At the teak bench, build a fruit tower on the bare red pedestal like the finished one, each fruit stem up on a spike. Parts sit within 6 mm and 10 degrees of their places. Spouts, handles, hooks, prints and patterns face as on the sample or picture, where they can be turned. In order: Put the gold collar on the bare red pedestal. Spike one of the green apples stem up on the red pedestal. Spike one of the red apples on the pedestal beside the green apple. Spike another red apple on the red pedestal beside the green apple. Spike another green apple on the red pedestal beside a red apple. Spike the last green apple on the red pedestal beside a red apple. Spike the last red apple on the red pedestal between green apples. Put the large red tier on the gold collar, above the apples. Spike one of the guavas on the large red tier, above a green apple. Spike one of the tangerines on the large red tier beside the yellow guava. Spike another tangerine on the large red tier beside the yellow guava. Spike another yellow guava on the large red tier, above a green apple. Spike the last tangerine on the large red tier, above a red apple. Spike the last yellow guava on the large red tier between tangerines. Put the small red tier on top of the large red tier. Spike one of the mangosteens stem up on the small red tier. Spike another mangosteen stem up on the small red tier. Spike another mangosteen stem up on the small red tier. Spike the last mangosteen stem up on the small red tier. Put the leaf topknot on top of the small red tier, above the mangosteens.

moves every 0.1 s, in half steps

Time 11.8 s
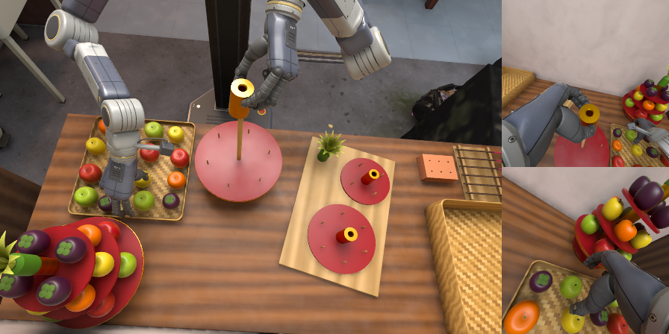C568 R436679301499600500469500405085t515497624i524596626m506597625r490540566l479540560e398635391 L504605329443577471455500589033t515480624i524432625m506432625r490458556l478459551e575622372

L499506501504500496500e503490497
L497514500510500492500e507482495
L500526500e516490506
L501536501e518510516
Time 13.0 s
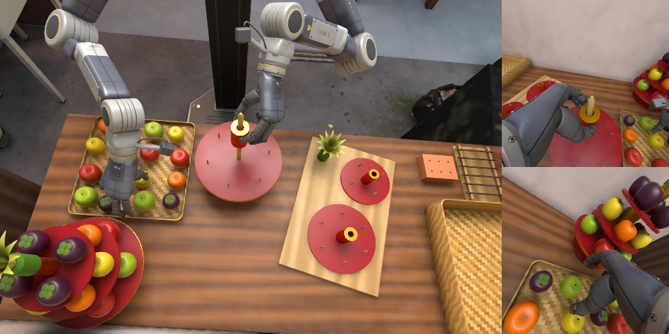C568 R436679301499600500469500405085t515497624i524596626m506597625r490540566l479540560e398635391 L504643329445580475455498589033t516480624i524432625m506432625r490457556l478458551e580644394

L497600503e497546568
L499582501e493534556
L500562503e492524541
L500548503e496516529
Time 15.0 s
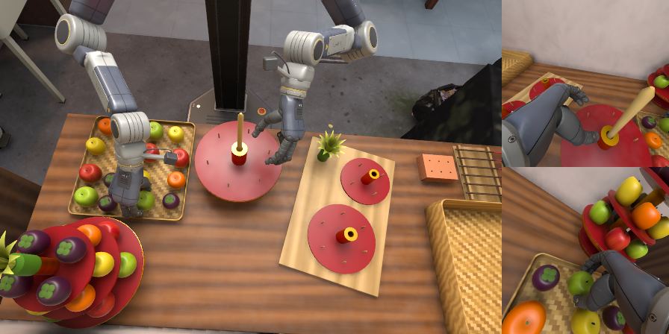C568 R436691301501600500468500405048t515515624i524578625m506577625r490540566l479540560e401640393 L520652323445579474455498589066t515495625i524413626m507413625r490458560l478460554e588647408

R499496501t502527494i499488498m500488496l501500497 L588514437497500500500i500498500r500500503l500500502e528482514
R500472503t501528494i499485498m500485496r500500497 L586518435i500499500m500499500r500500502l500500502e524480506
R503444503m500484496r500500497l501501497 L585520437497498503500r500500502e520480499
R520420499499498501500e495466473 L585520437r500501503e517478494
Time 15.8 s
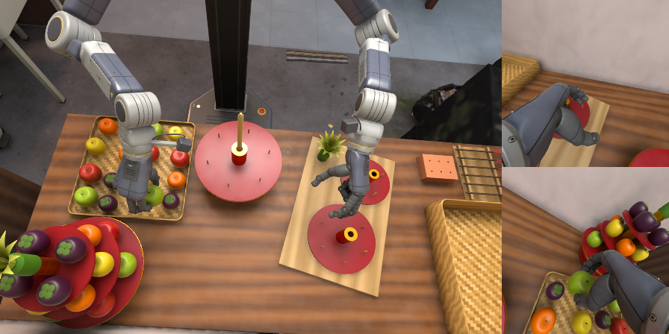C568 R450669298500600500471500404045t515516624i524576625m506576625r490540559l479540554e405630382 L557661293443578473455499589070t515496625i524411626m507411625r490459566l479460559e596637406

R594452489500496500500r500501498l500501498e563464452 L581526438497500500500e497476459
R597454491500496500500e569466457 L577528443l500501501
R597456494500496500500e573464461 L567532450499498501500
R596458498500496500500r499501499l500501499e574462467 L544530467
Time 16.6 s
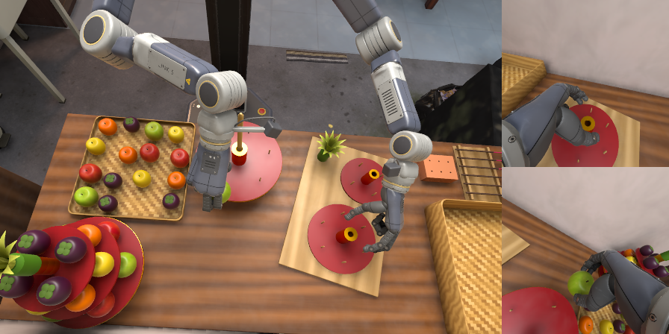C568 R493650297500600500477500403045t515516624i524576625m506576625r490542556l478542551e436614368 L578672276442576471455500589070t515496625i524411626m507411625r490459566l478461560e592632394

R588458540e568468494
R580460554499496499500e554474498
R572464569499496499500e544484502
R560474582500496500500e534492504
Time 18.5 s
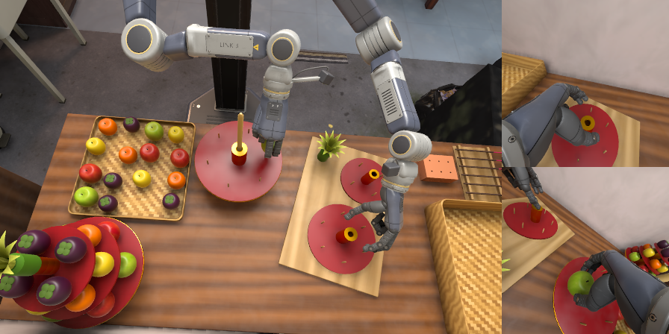C568 R524661332500600500485500401045t515516624i524576625m506576625r490543556l478542551e451622372 L578672276442577471455500589070t515496625i524411626m507411625r490459566l478461560e592633394

hold
hold
hold
R499508504
R499518504
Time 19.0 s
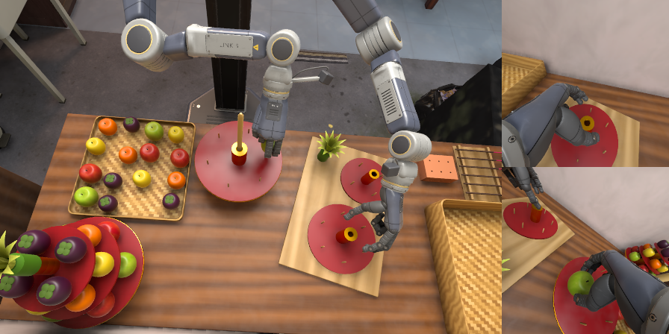C568 R524662333500600500485500401045t515516624i524576625m506576625r490543556l478542551e451623372 L578672276442577471455500589070t515496625i524411626m507411625r490459566l478461560e592633394

R499526504
R499528504
R497530503
R497534503t503528494r500501500
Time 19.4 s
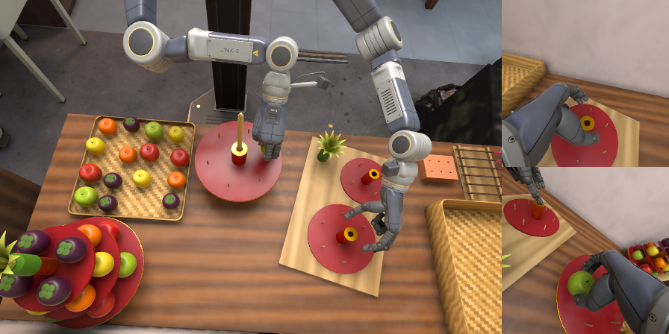C568 R524666333501600500485500401045t515516624i524576625m506576625r490543556l478542551e450625373 L578672277443577471455500589070t515496625i524411626m507411625r490459566l478461560e592632394

R497544503 L499500501
R497544503
R497534503
hold
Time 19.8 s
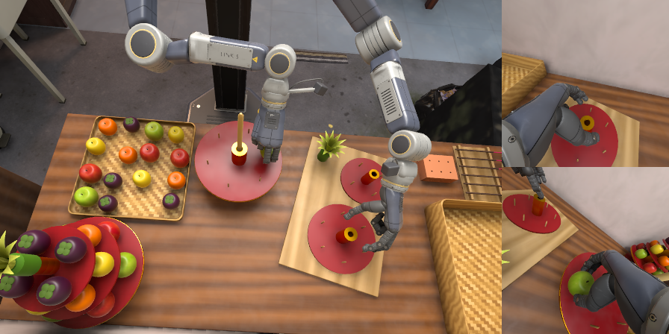C568 R524671333501600500485500401045t515515624i524575625m506575625r490543556l478542551e450627375 L578672276442577471455500589070t515496625i524411626m507411625r490459566l478461560e592633394

R496518504
hold
R496516504t501522496i499490499m500490498
R497508503t500507499i500497499m500496499
R497494503t500499500i500501500m500501500
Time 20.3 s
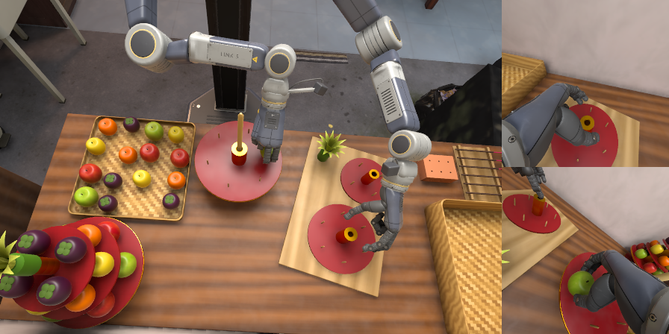C568 R524671333501600500485500401046t516515624i524576625m506576625r490543556l478542551e450627374 L578672276442577471455500589070t515496625i524411626m507411625r490459566l478461560e592633394

R497470503t500498500i500502500m500502500e500482492
R497444506t500497500i500503500m500503500e501472487
R489426517t500496500i500504500m500504500e498472487
R482426532t500490500i500512500m500512500r500498504l501498503e491478489
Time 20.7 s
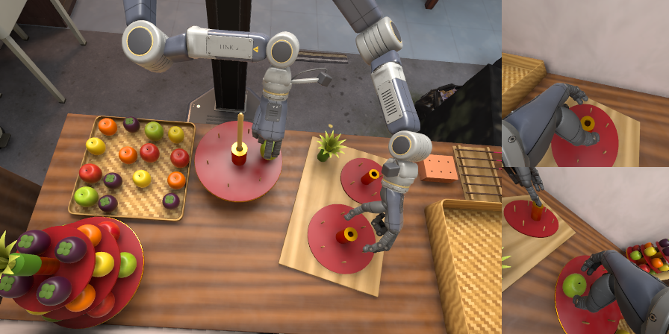C568 R524661334500600500485500401053t515512624i524579625m506579625r490543556l478542551e450623372 L578672276442577471455500589070t515496625i524411626m507411625r490459566l478461560e592632394

R470448554t500484500i499517500m500518500r500499503l500499503e481494494
R457476574t500487500r500498507l500499504e470512500
R443496580m500508500r500500504l500499502
R430508577i500503500r500500504l501498504
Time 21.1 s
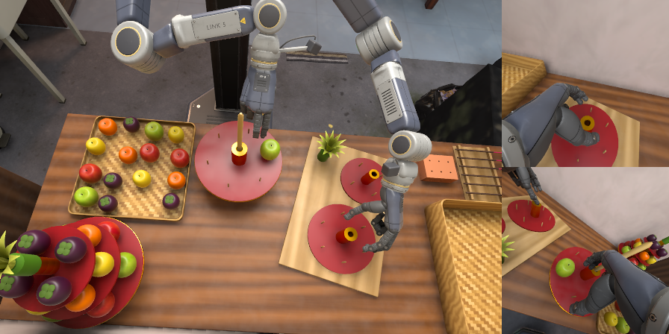C568 R515654348501600500485500401084t515497624i524596625m506596625r490541562l478540555e443625372 L578672276442577471455500589070t515496625i524411626m507411625r490459566l478461560e592633394

R416518562500502500500r500500502
R406524544501504501500t500501500r500500502l501499503e422536521
R401526523501510501500r500500502e415530525
R398528505501516501500r500499501e412528531
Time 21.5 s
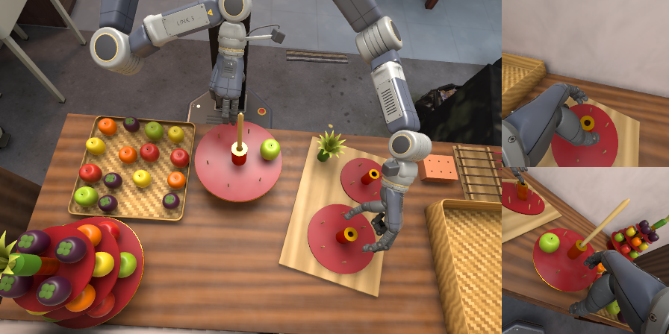C568 R495658358501600500482500402085t515497624i524597625m506596625r490541565l479539559e427633377 L578672276442577471455500589070t515496625i524411626m507411625r490459566l478461560e592632394

R398528490501518501500r500499501l500500501e412524537
R399526483501518501500r500499501e413518542
R401526475499518501500e417512546
R402526470499518501500e420508549
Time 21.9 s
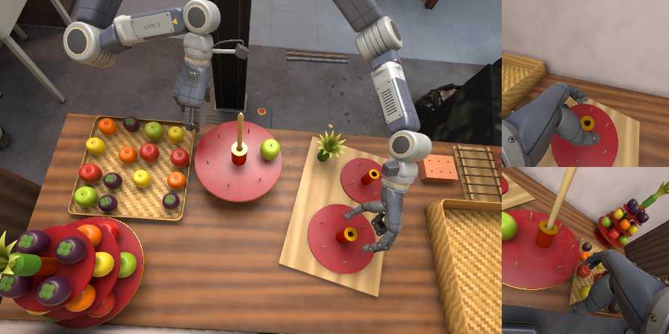C568 R473665354500600500468500405085t515497624i524597625m506596625r490540566l479539559e408637387 L578672276442577471455500589070t515496625i524411626m507411625r490459566l478461560e592632394

R402526468500518500500e427506553
R405526465500518500500e436504552
R405528462500518500500e446500551
R408528462500518500500e454498547
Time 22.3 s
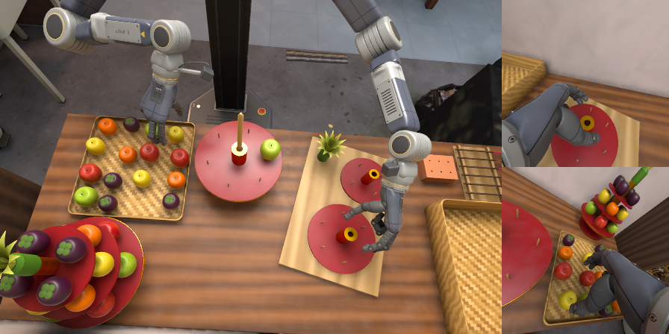C568 R452671346501600500455500410085t515497624i524597625m506596625r490540566l479539560e393638399 L578672276442577471455500589070t515496625i524411626m507411625r490459566l478461560e592633394

R415530463499516501500e465500541
R426530465499514501500e475500534
R448528477500510500500e485502522
R470524489500506500500
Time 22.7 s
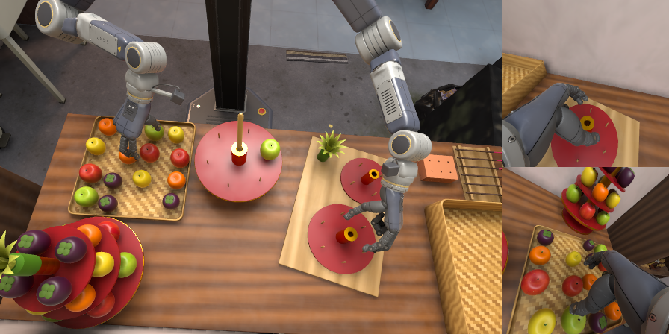C568 R436677339500600500446500416085t515497624i524597625m506596625r490540566l479539560e387639407 L578672276443577471455500589070t515496625i524411626m507411625r490459566l478461560e592633394

R487512496
R496502499499502501500
hold
hold
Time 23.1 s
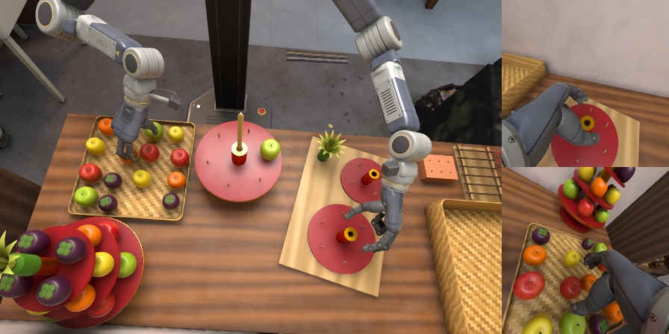C568 R435679338500600500445500416085t515497624i524597625m506596625r490540566l479539560e387639407 L578672276443577471455500589070t515496625i524411626m507411625r490459566l478461560e592633394

hold
hold
R500500503
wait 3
R500526503t500509500i500491500m500491500
R500554500t500512500i500487500m500488500
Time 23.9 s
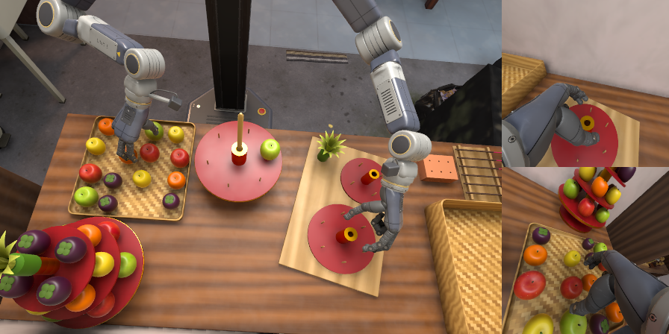C568 R435682338500600500445500416081t515499624i524595625m506595625r490540566l479539560e387640408 L578672276443577471455500589070t515496625i524411626m507411625r490459566l478461560e592633394

R499556501t500512500i500488500m500488500e506514514
R500544503t499511500i500488500m500488500e503508508
R499526501t499511500i500488500m500488500
R499510501t500510500i500488500m500488500
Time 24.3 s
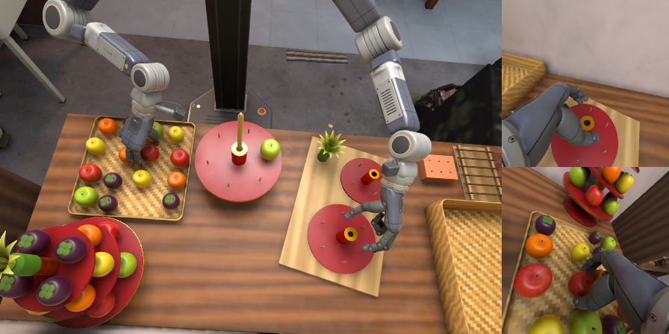C568 R435691338500600500445500416050t515513624i524579625m506578625r490540566l479539560e388642410 L578672276443577471455500589070t515496625i524411626m507411625r490459566l478461560e592633394

Rt500499500i500501500m500501500
Rt501510499i499498500m500498499r500500499l500501499
Rt502521496i499493498m500493497r500500497l501500497
R500496503t502527495i499487498m500488497
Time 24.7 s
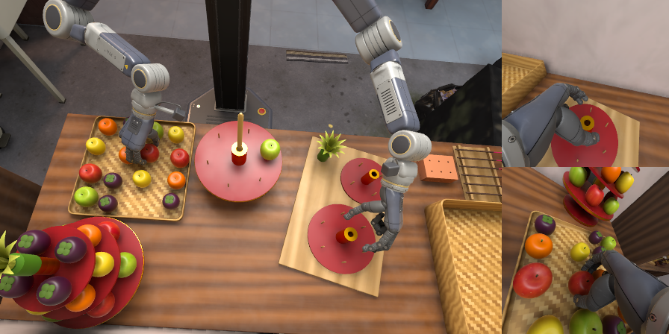C568 R435692338500600500445500416047t515515624i524578625m506578625r490540565l479539558e388643410 L578672276442577471455500589070t515496625i524411626m507411625r490459566l478461560e592633394

R500474503t502524495m500488497r500500497l501500497
R500446500t502527494i498484497m500484496r500500497l501500497
R511422494r500500497e500476465
R525408485r500500497l500500498e512466443
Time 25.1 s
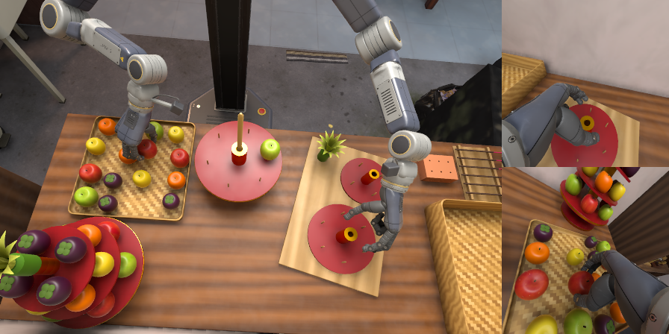C568 R436681337500600500445500417045t516516624i524576625m506576625r490540561l480539555e388640407 L578672276443577471455500589070t515496625i524411626m507411625r490459566l478461560e592633394

R543412471i499485497m499486496r500500497l500500498e526464427
R556422462e542464419
R565432459e553462418
R567436456t501528493r500501498l500501499e559460424
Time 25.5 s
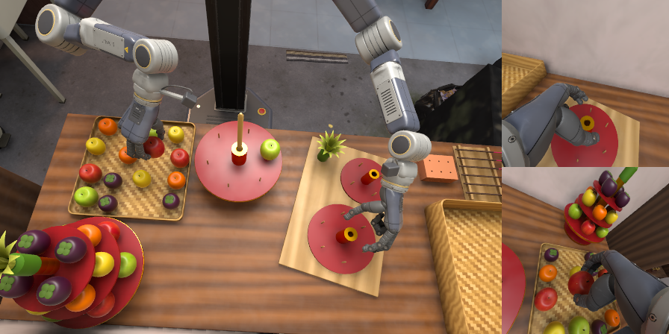C568 R448664329500600500445500416045t515515624i524576625m506576625r491540558l479539553e396632390 L578672276443577471455500589070t515496625i524411626m507411625r490459566l478461560e592632394

R570438456e565458429
R573442456e569456436
R576446458r499501499l500501499e573454444
R577450460e576454453
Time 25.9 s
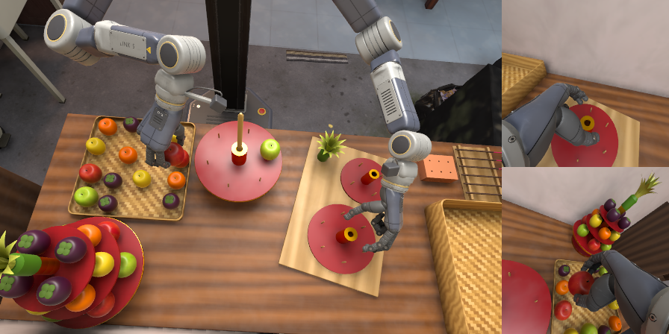C568 R464651319500600500445500416045t515516624i524576625m506576625r490541557l479540552e411622375 L578672276443577471455500589070t515496625i524411626m507411625r490459566l478461560e592633394

R582454461e583456459
R586458465r500502499l500501499e588454466
R589466470499500499500
R594476477
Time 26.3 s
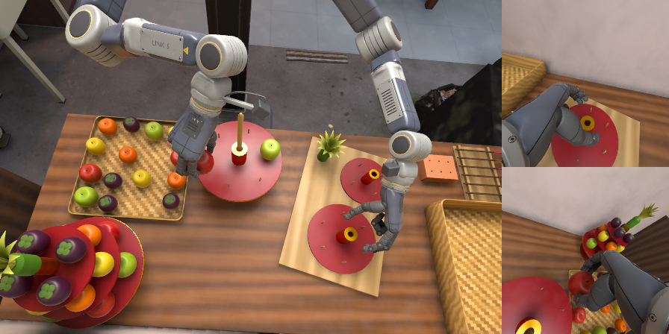C568 R484643310500600500445500417045t515516624i524576625m506576625r490543556l478541551e431612367 L578672276443577471455500589070t515496625i524411626m507411625r490459566l478461560e592632394

R597492489
R596508498
R592528509
R583546516e577498516
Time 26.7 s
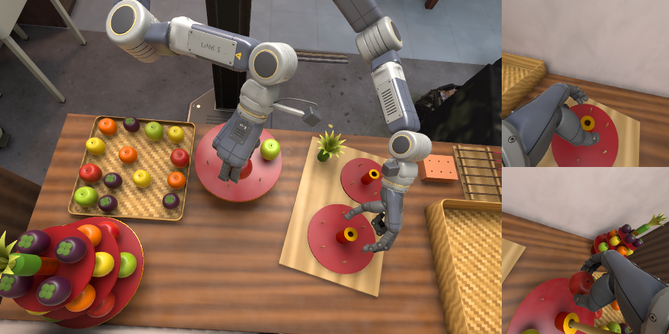C568 R505644309500600500445500417045t515516624i524576625m506576625r490543556l478542550e452609368 L578672276442577471455500589070t515496625i524411626m507411625r490459566l478461560e592633394

R565562518
R545566516
R523558513
R507540507
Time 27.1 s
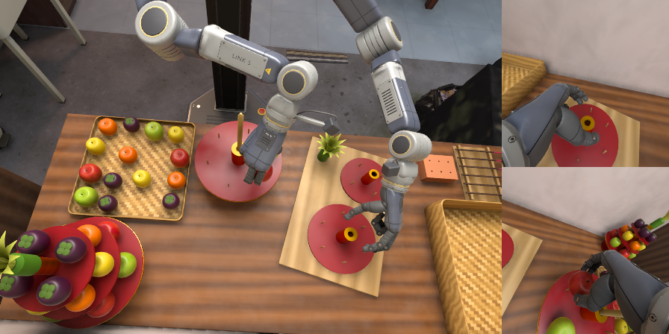C568 R517658312500600500445500417045t515516624i524576625m506576625r490543556l478542550e462612372 L578672276442577471455500589070t515496625i524411626m507411625r490459566l478461560e592632394

R499520504
hold
hold
R497498503
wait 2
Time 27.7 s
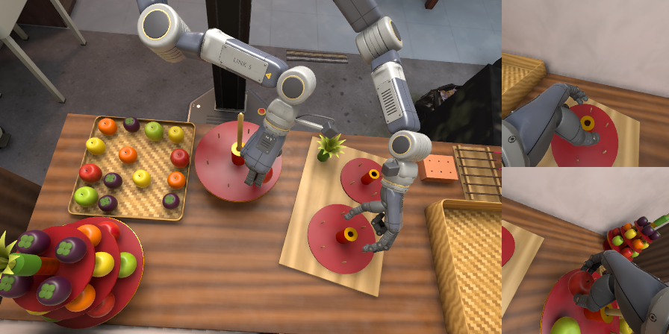C568 R517661312500600500445500417045t515516624i524576625m506576625r490543556l478542550e462613372 L578672276442577471455500589070t515496625i524411626m507411625r490459566l478461560e592632394

hold
R496498504
hold
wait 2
R499508501
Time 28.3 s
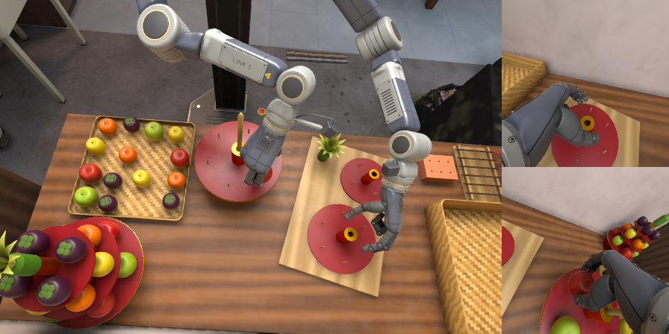C568 R517661312500600500445500417045t515516624i524576625m506576625r490543556l478542550e462614372 L578672276442577471455500589070t515496625i524411626m507411625r490459566l478461560e592632394

R500518503
R499526504
R499528504
R497530503
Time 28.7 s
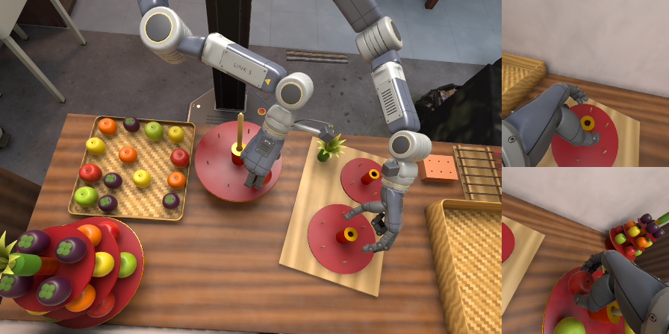C568 R517666312500600500445500416045t515515624i524575625m506576625r490543556l478542550e462616373 L578672276442577471455500589070t515496625i524411626m507411625r490459566l478461560e592632394

R497534503
R497542503
R497542503
R497530503
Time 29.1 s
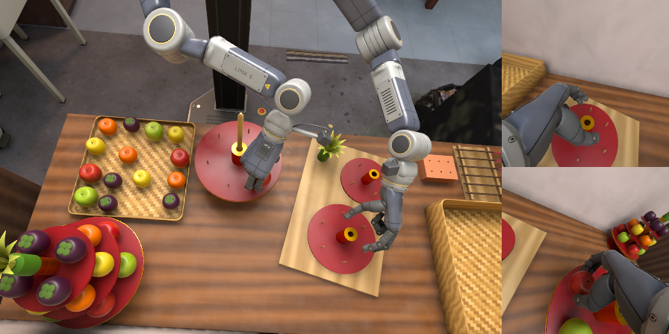C568 R517672312500600499445499416045t514515624i524575625m506576625r490543556l478542550e463618374 L578672277442577471455500589070t515496625i524411626m507411625r490459566l478461560e592632394

R496518504
hold
hold
R496508504t501515498i499493499m500493499
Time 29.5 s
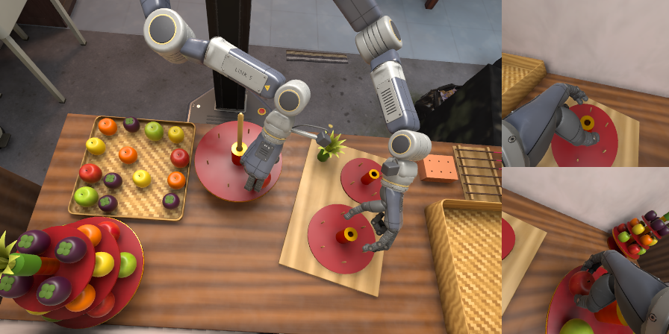C568 R517672312500600499445499416045t514515624i524575625m505576624r490543556l478542550e463618374 L578672277442577471455500589070t515496625i524411626m507411625r490459566l478461560e592632394

R497494503t501500500i500500501m500499500
R497470503t500498500i500501500m500501500
R494440503t500498500i500502500m500502500e495474487
R483414498500502500500t500496500i500504500m500504500e489460482
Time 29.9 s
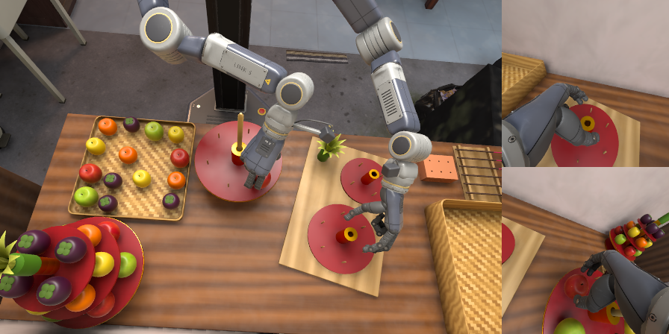C568 R517663311500600500445500417049t514513624i524576625m505577625r490543556l478542550e462616373 L578672276442577471455500589070t515496625i524411626m507411625r490459566l478461560e592633394

R471404490500504500500t500491500i500512500m500511500r500499502l500499501e484456482
R449412478500506500500t500484500i500519500m500519500r500498506l501498505e471462482
R429430468500506500500i499516500m501516500r500499505l500498504e455472481
R412452469500506500500t501492500r500499503l501499506e438484482
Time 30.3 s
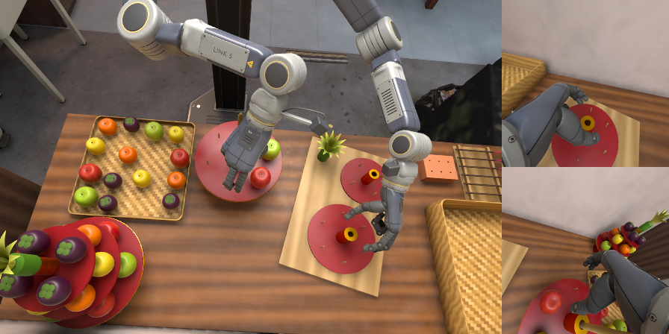C568 R504646306500600500441500419083t514498624i524595626m506596625r490541561l478539555e455608369 L578672276442577471455500589070t515496625i524411626m507411625r490459566l478461560e592632394

R403468476500506500500r500498504
R395484485500506500500l501500504
R392496494r500499503l500500502
R393508502500504500500r500500502
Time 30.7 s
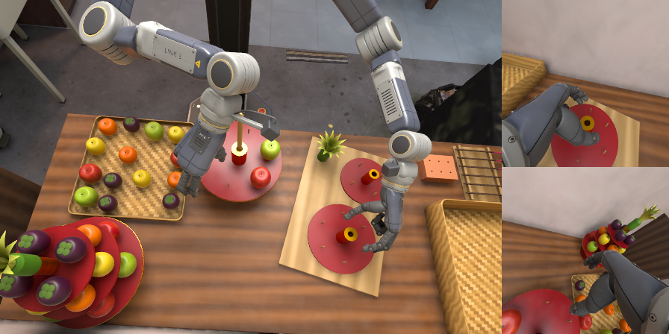C568 R482643303500600499439500421085t515497624i524596626m506597625r490539564l479539559e436610367 L578672276442577471455500589070t515496625i524411626m507411625r490459566l478461560e592633394

R393516508500506500500l500500501e414524511
R394522512500506500500r500501501e414520517
R396526516500506500500
R399530519500506500500
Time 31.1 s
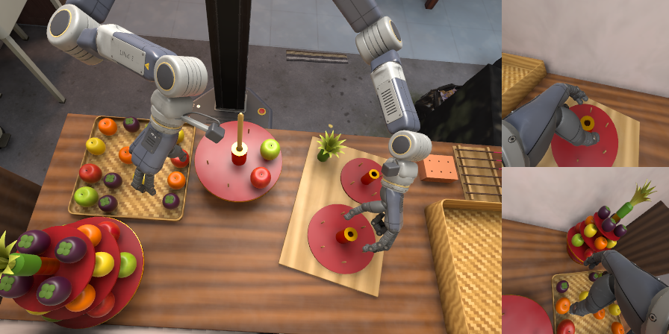C568 R458648305500600499435500424085t515497624i524596626m506597625r490540566l479539560e417616371 L578672276442577471455500589070t515496625i524411626m507411625r490459566l478461560e592632394

R398534520501506501500
R399536522501506501500e431530543
R401536523500506500500e433526547
R401538523500506500500e437528551
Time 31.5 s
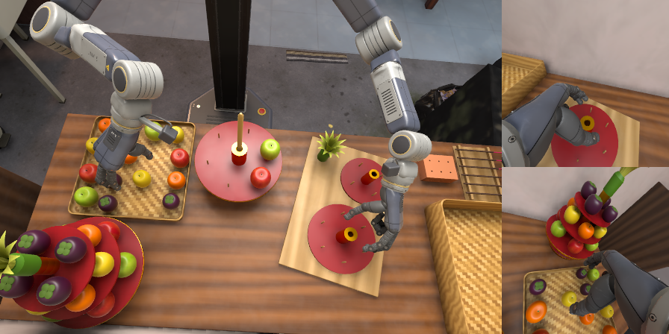C568 R437657310500600500432500427085t515497624i523596626m506597625r490540566l479539560e401623381 L578672276442577471455500589070t515496625i524411626m507411625r490459566l478461560e592632394

R402540524500506500500e444530555
R403540526500506500500e450528557
R405542524500506500500e456526560
R405544524500506500500e460524561
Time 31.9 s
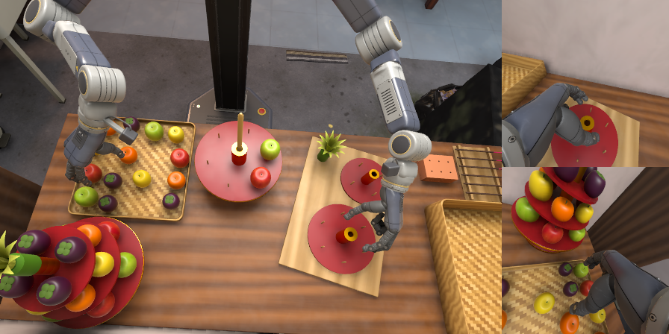C568 R415666315500600500428500430085t515497624i523596626m506597625r490540566l479539560e389630395 L578672276443577471455500589070t515496625i524411626m507411625r490459566l478461560e592632394

R408546527500506500500e466524561
R415546525e473522556
R423544522500504500500e481518550
R444538517500504500500
